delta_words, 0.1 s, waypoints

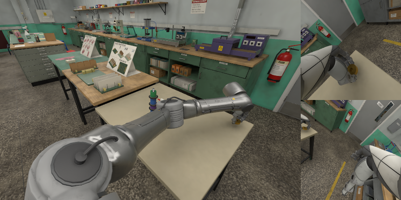R 597 203 19, 0 100 0, 75 0 66, 104, tips 9 -10 133, 25 112 135, 7 113 135, -11 113 131. L 493 509 594, 0 100 0, -89 0 -45, 35, tips 14 -25 134, 25 -75 135, 7 -77 135, -11 -45 61. Base. Head 49 32. Camera 1310, 0 53 85, 100 0 0

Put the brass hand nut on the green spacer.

R left 1 tipaway 0 L left 40 up 50 away 4 tipnear 1 close 15t501484496i499508499m500509497r500499500 B500500500 E499500
